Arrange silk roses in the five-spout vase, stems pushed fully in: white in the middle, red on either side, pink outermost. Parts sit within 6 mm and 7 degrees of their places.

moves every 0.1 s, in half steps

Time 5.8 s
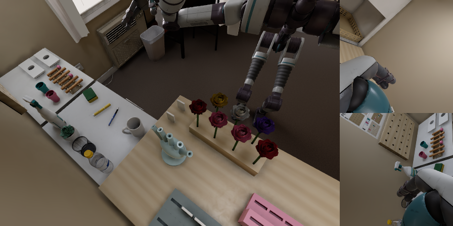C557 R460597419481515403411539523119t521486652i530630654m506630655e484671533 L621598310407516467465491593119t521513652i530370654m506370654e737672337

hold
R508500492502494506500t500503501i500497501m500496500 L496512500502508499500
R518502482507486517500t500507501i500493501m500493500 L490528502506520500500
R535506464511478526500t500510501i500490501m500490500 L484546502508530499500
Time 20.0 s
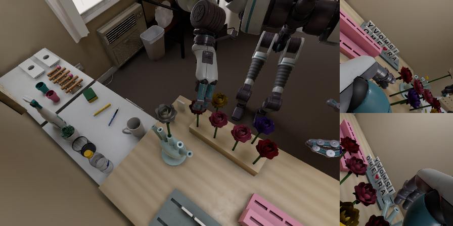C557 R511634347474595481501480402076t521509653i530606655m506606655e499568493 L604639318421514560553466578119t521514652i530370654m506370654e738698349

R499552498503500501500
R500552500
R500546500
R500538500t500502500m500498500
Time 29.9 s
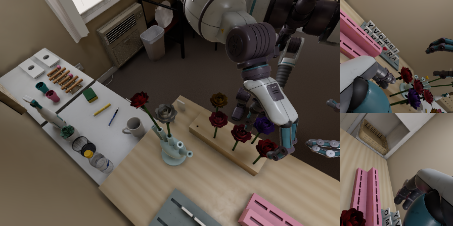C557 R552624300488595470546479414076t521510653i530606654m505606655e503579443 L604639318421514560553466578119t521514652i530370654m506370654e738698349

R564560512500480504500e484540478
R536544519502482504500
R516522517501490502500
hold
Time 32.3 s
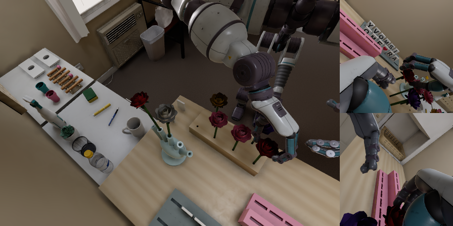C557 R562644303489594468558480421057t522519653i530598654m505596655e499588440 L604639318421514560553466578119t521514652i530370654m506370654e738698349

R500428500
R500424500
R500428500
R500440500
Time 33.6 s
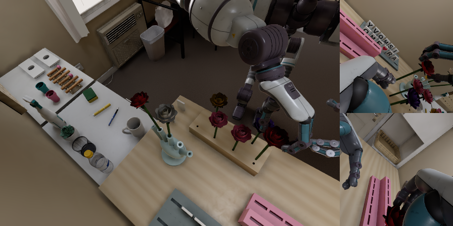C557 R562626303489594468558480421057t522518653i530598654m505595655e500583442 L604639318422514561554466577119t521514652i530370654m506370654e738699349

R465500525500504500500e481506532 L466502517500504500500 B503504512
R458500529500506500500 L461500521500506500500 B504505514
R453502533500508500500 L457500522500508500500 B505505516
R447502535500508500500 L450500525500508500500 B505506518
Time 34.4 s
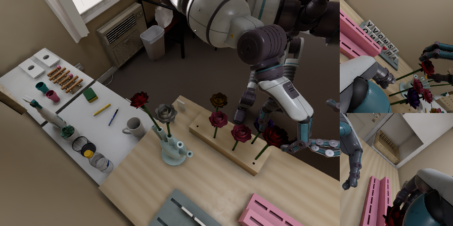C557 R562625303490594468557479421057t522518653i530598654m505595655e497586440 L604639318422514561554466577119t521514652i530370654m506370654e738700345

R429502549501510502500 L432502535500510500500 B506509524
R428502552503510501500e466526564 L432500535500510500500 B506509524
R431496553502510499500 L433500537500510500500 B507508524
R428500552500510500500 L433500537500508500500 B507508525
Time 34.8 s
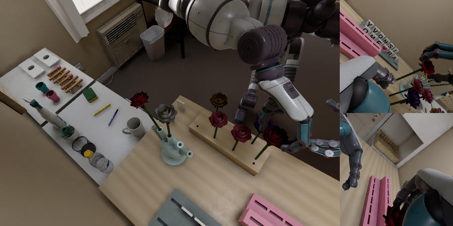C557 R561626303489594468557480421057t522518653i530598654m505595655e495591439 L604639318422514561554466577119t521514652i530370654m506370654e738701342

R428502550500510500500 L432500535500508500500 B506508525
R432500550500510500500 L436500533500510500500 B506508524
R436498549503510501500 L439500534500510500500 B506508523
R437498546503508501500 L440500532500508500500 B506507522
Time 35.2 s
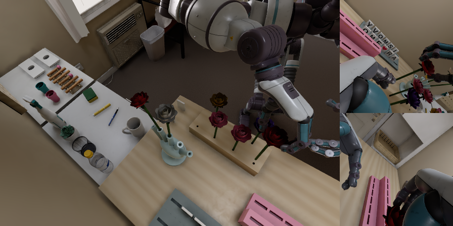C557 R561626303489594468557480421057t522518653i530598654m505595655e494596438 L604639318422515561554466577119t521514652i530370654m506370654e739701340

R440502543502508499500 L443502528500508500500 B505507521
R445500538500508500500 L448500526500508500500 B505507519
R450500536500508500500 L452500526500506500500 B505506517
R459498532500506500500e482532536 L459498521500504500500 B504505516
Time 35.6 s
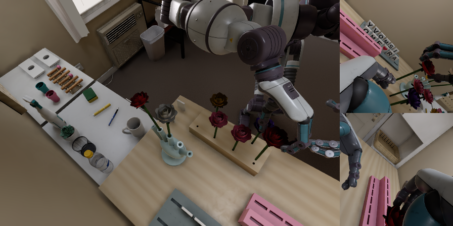C557 R562626303489594468557479421057t522518653i530598654m505595655e494602436 L604639318422514560553466577119t521514652i530370654m506370654e740701339

R461502527500504500500 L462500518500506500500 B503504514
R466502523501504502500 L468500516 B503504511
R474500520501504502500 L475500513500504500500 B503503508
R484500513 L484500509 B502502507
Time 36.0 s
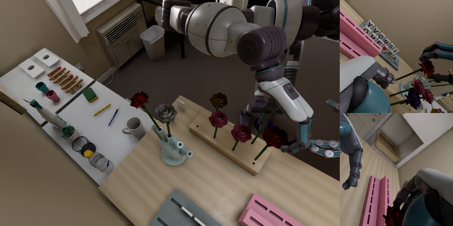C557 R562626303489594468557480421057t522518653i530598654m505595655e494607434 L604639318422515561554466577119t521514652i530370654m506370654e740701339

R490498506 L491500504
hold
hold
Rt499509499m501496499
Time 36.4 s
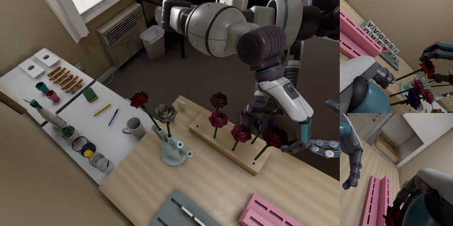C557 R561626303489594468558480421057t522518653i530598654m505595655e494608434 L604639318422515560553466577119t521514652i530370654m506370654e740701339

hold
hold
hold
hold
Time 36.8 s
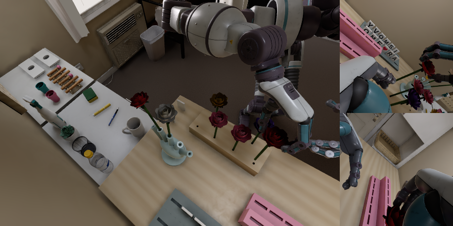C557 R562626303489594468558480421058t521518653i530598654m506595655e494608434 L604639318422515560553466577119t521514652i530370654m506370654e740701339

R480482498501502502500
R457464490504502505500
R428452483506504508500
R408452478506506510500
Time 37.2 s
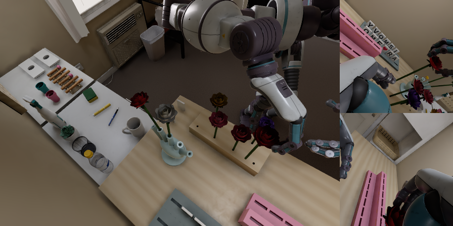C557 R551618301484594471557484419058t521518653i530598654m506595655e495606433 L604639318422515560553466578119t521514652i530370654m506370654e740701339

R394454475509508511500
R390456475510508513500
R388460482511510515500e513476479
R389460488512510519500e514476481
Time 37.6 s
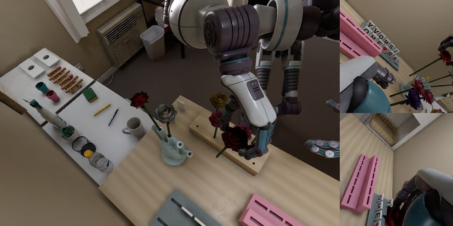C557 R527610296475594479553495415058t521518653i530598654m506595655e497601430 L604639318422515560553466578119t521514652i530370654m506370654e740701339

R398464499513512521500e515472483
R410466507513514521500
R433472515512514519500t501509500i499494500m500495499
R456478514509510516500
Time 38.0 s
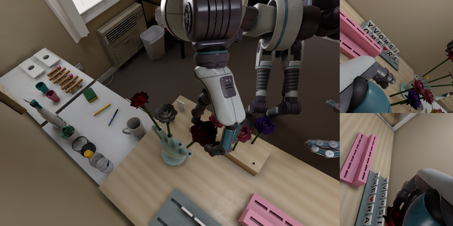C557 R510603299462592490546509411058t521518653i530598654m506595655e500595427 L604639318422515560553466577119t521514652i530370654m506370654e740701339

R480488508505506511500
R493496503
hold
hold
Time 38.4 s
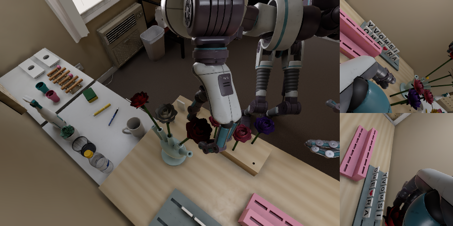C557 R508602299459591491544511411057t521519653i530598655m506595655e501593427 L604639318422515560553466577119t521514652i530370654m506370654e740701339

R499508503
R498516505
R496518506
R496516506
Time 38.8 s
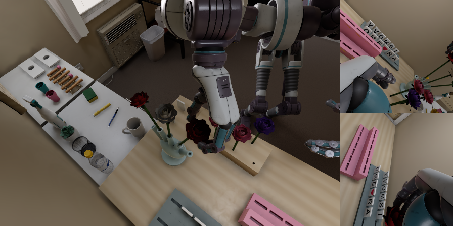C557 R507605300459591491544511411057t521519653i530598655m506595655e500595429 L604639318422515560553466577119t521514652i530370654m506370654e740701339

R495516504
R495516504
R495516504
R495514504
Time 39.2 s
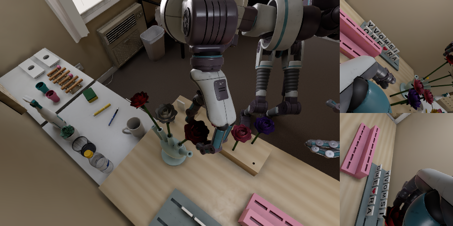C557 R506608301459591491544511411057t521518653i530598655m506595655e499597430 L604639318422515560553466577119t521514652i530370654m506370654e740701339

R497510503
hold
hold
hold
R496514502502500499500
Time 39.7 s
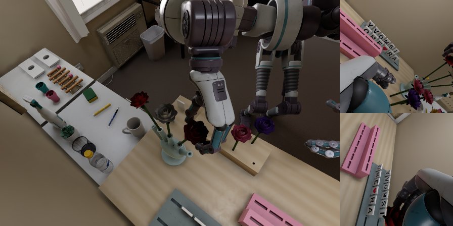C557 R506609301459591491544511411057t521519653i530598655m506595655e498598431 L604639318422515560553466577119t521514652i530370654m506370654e740701339

R491528504
R487538505
R488536507
R490528508
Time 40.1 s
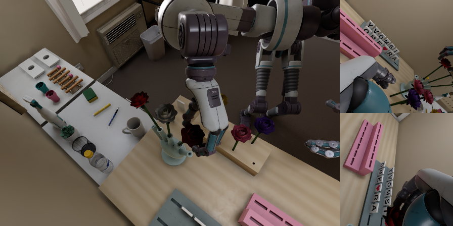C557 R504617303459591492544512411057t521519653i530598655m506595655e497601433 L604639318422515560553466577119t521514652i530370654m506370654e740701339

R494520507
R497510503
hold
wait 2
Rt500505500i500497500m500498500
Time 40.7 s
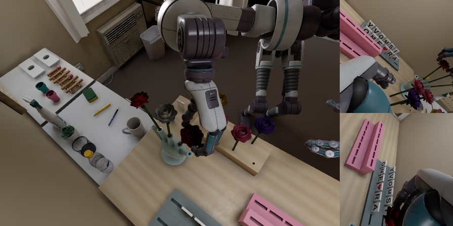C557 R504618303459591492544512411059t521517654i530598655m506596655e496603434 L604639318422515560553466577119t521514652i530370654m506370654e740701339

Rt500499500i500499500m500499500
Ri500501500m500501500
Rt500499500
Ri500501500m500501500
R500502500t500499500i500501500m500502500
R500502500t500495500i500505500m500506500
Rt500492500i500508500m500512500
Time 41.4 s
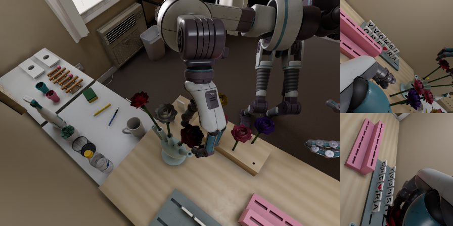C557 R503619303459591492544512411067t521514654i530602655m505600655e496603434 L604639318422515560553466577119t521514652i530370654m506370654e740701339

Rt500494500m500508500
R500500500499500498500i500503500
hold
Ri500499500
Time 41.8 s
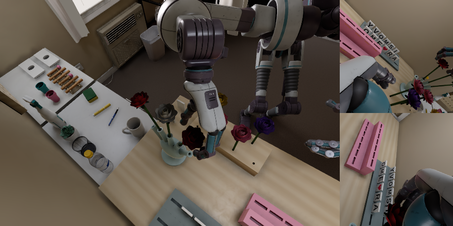C557 R503619303460591492544511411077t521510654i530607655m505607655e496603434 L604639318422515560553466577119t521514652i530370654m506370654e740701339

R503486497
R510464492
R521460493497502497500
R533480506492506490500
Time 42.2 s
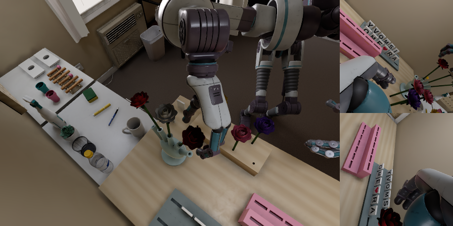C557 R506613302461592491543509410077t521509654i530606655m505607655e497600432 L604639318422514560553466577119t521514652i530370654m506370654e740701339

R549510523487508484500e482538529
R570534538483510481500
R588550545483508479500
R604552547483506481500
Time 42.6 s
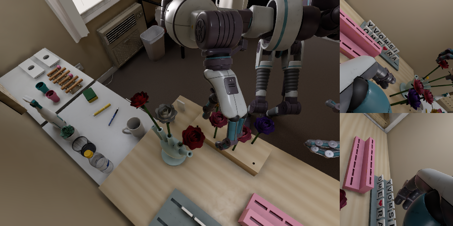C557 R522620310473595482537493407077t521509654i530606655m505607655e493610441 L604639318422515560553466577119t521514652i530370654m506370654e740701339

R606554547484504483500
R599552541488502486500
R581548533490502487500
R559538523494500490500
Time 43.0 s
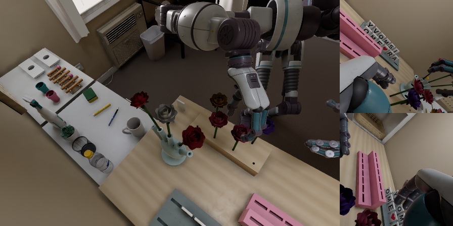C557 R542630317480595474534482408077t521509654i530606655m505607655e490620448 L604639318422515560553466577119t521514652i530370654m506370654e740701339

R536526513
R517512504498500496500
hold
hold
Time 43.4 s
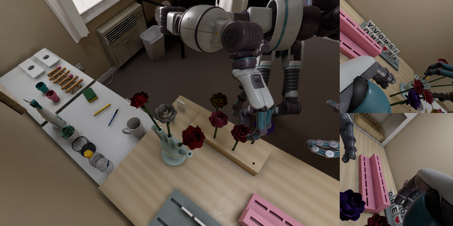C557 R545633318482595473533480408077t521509654i530606655m505607655e489622450 L604639318422515560553466577119t521514652i530370654m506370654e740701339

hold
R500518496503498501500
R501538491504496500500
R499552492
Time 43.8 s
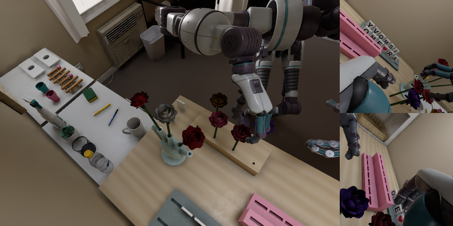C557 R545638317483595475535482408077t521509654i530606655m505607655e489622449 L604639318422515560553466578119t521514652i530370654m506370654e740701339

R498552496
R501546502
R501538502t500501500i500499500m500498500
R500522500t500504500i500496500m500495500
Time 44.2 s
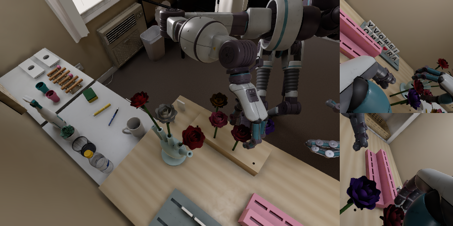C557 R545647317483595475535482408075t521510654i530606655m505606655e489626451 L604639318422515560553466578119t521514652i530370654m506370654e740701339

Ri500496500
R500502500t500504500i500496500m500495500
Rt500504500i500495500m500495500
Ri500495500m500495500
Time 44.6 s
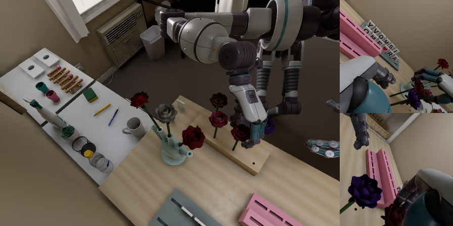C557 R545647317483595475535482408064t521515654i530600655m506599655e489627451 L604639318422515560553466577119t521514652i530370654m506370654e740701339

Rt500504500i500495500m500494500
Rt500504500i500495500m500494500
Rt500499500i500495500m500499500
Rt500502500i500499500m500499500
Rt500507499i500498499m500499499
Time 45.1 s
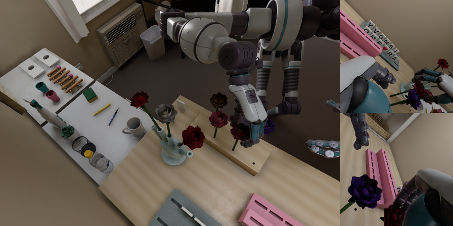C557 R545647317483595474535482408061t521515654i530596655m505596655e489627451 L604639318422515560553466577119t521514652i530370654m506370654e740701339

Rt501511499i500496499m500497499
R500496500i500495499
R500472500t500510499i500493499m501495499
R500446500
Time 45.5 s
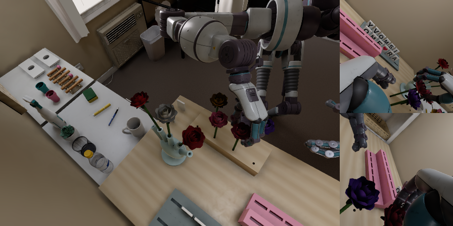C557 R545644317483595474535482408058t521517653i530596654m506595654e489626451 L604639318422515560553466577119t521514652i530370654m506370654e740701339

R502428499e505472485
R502424499e505472485
R500430500
R500440500
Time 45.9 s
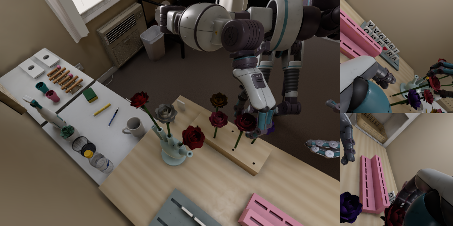C557 R545629317483595475535482408058t521517653i530595654m506595654e490620448 L604639318422515560553466577119t521514652i530370654m506370654e740701339

R500464500
R500486500
hold
hold
hold
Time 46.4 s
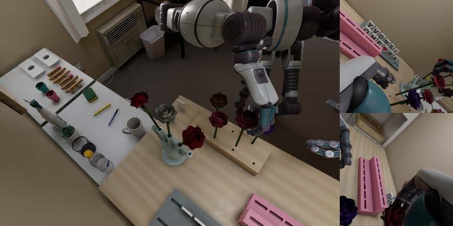C557 R545626317483595475535482408058t521517653i530595654m506595654e490618447 L604639318422515560553466577119t521514652i530370654m506370654e740701339

R491494478506500508500
R478488453514502518500
R470482428523504529500
R466484414528504536500
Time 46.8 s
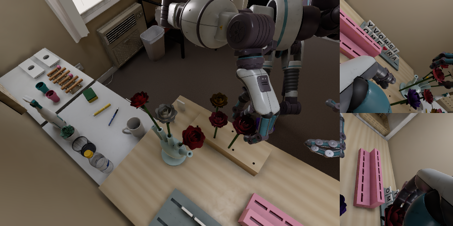C557 R540624309472595483535494407058t521517653i530595654m506595654e494606438 L604639318422515560553466578119t521514652i530370654m506370654e740701339

R468482407530504540500e562396389
R469484405528506540500t502510499m500495499
R472488408524506538500
R476490417524504536500
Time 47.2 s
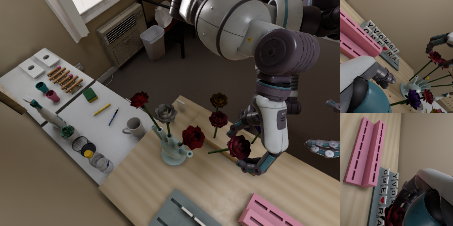C557 R533620291448585503530522407058t522517653i530595654m506595654e508586415 L604639318422515560553466577119t521514652i530370654m506370654e740701339

R480492432523504534500
R485496450519504531500
R493498473510502520500
R496498491
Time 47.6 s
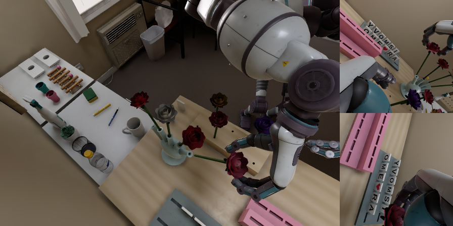C557 R530619281433572516522540411058t523517653i530595654m506595654e521578400 L604639318422514560553466577119t521514652i530370654m506370654e740701339

hold
hold
hold
Rt499510499
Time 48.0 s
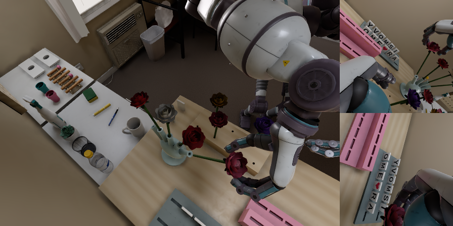C557 R529619281432572515522539411058t523517653i530595654m506595654e521578400 L604639318422515560553466578119t521514652i530370654m506370654e740701339

R501500497
R502500499
hold
hold
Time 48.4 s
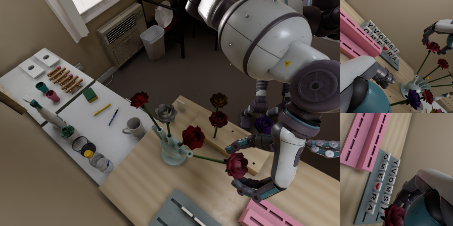C557 R529619281432572515522539411058t522517653i530595654m506595654e521578400 L604639318422515560553466577119t521514652i530370654m506370654e740701339

hold
R493506505
R487510510
R483514511
R487514510
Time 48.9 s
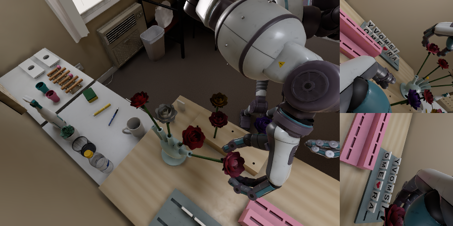C557 R527620282432572515522539411058t522517653i530595654m506595654e520579402 L604639318422515560553466577119t521514652i530370654m506370654e740701339

R490514508
R492514508
R492514508
R490514508
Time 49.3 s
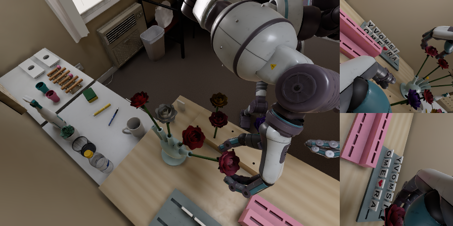C557 R525623284432572515522539411058t522517653i530595654m506595654e518580403 L604639318422515560553466577119t521514652i530370654m506370654e740701339

hold
hold
R502500499
hold
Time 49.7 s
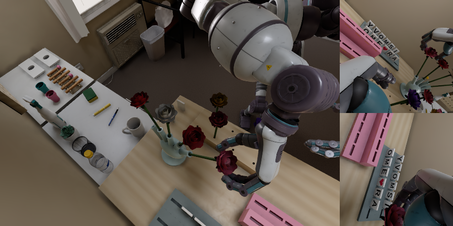C557 R525624284432572515522539411058t522517653i530595654m506595654e517581404 L604639318422515560553466577119t521514652i530370654m506370654e740701339

hold
hold
R498500501
R499498503
R499498503
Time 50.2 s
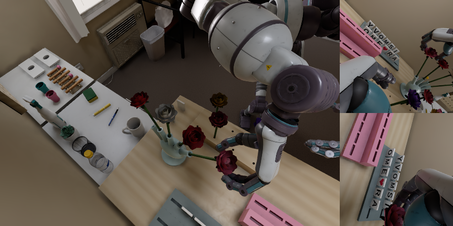C557 R524624285432572515522539411058t522517653i530595654m506595654e517581404 L604639318422515560553466577119t521514652i530370654m506370654e740701339

hold
hold
R493514503503500501500
R485528506
R480534510
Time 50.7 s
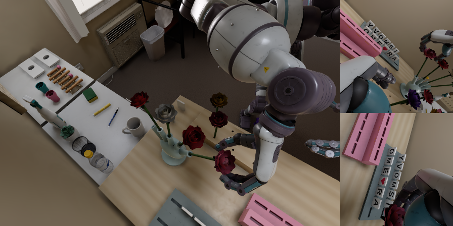C557 R523627285432571516522541411058t522517653i530595654m506595654e516582405 L604639318422515560553466578119t521514652i530370654m506370654e740701339

R482530514
R485524515e483518511
R489518511e486516508
hold
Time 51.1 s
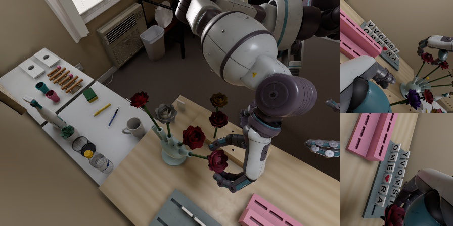C557 R520632288432572516522540411057t521517653i530595654m506595654e512585407 L604639318422515560553466578119t521514652i530370654m506370654e740701339

R498504501
hold
hold
Rt501506500i500496500m500497500
Rt500502500i500499500m500499500
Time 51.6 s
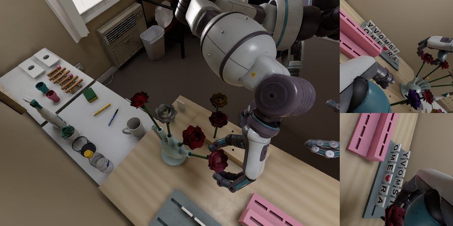C557 R520632288432572516522540411054t521519653i530594654m506594654e512586408 L604639318422515560553466577119t521514652i530370654m506370654e740701339

Rt500499500i500501500m500501500
Rt500499500
Rt500499500i500501500m500501500
Rt500499500i500501500m500501500
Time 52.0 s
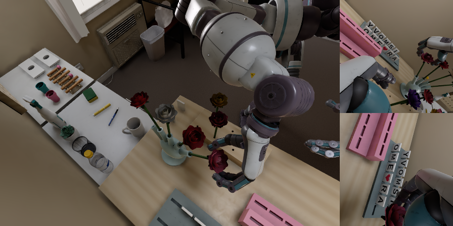C557 R520633288432572516522540411058t521517653i530596654m506596654e512586408 L604639318422515560553466577119t521514652i530370654m506370654e740701339

Rt500497500i500503500m500503500
Rt500493500i500507500m500508500
Rt500493500i500509500m500509500
Rm500507500
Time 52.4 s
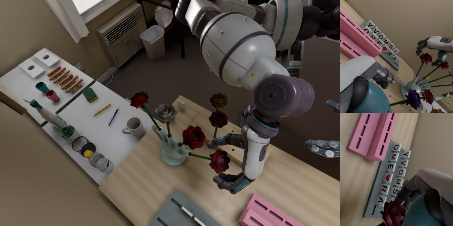C557 R520633288432571516522541411073t521511653i530604654m505604654e512586408 L604639318422515560553466577119t521514652i530370654m506370654e740701339

hold
hold
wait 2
R502496499
R512478488
